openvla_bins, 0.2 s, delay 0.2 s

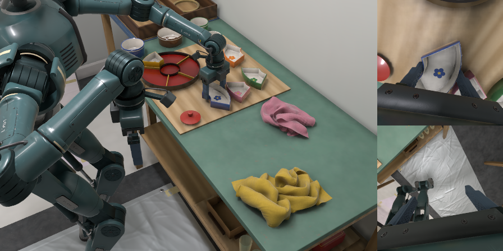R -121 37 944, 3 73 68, 12 67 -73, 110. L 99 -131 1546, 2 73 68, 76 -45 46, 73. Base. Camera 994, -3 -73 -68

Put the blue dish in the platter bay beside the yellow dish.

128 128 128 128 128 128 255 126 112 115 129 133 132 140 128 128 128
